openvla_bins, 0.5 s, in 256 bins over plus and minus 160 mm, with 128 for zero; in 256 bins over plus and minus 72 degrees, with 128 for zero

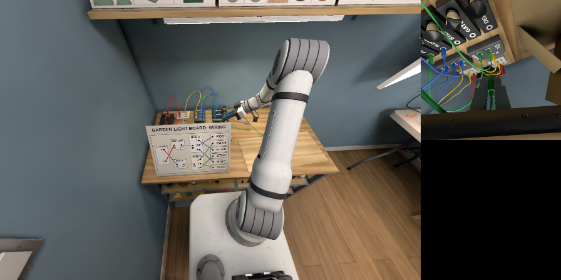R 90 -137 823, -78 29 55, -24 67 -70, 11. Base. Camera 772, 0 -59 -80

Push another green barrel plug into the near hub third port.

50 161 156 137 138 99 0 128 128 128
